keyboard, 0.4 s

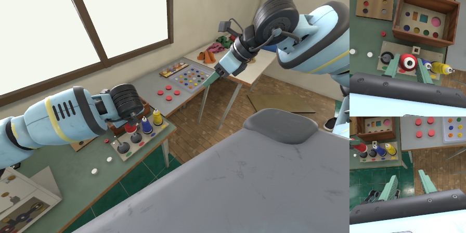R 131 242 381, -40 87 29, 58 -1 82, 52. L -204 395 308, -36 86 35, 69 0 72, 38. Base. Head -30 50. Camera 1363, 0 77 64, 100 0 0

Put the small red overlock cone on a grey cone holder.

L> a1 f50 w1 x10
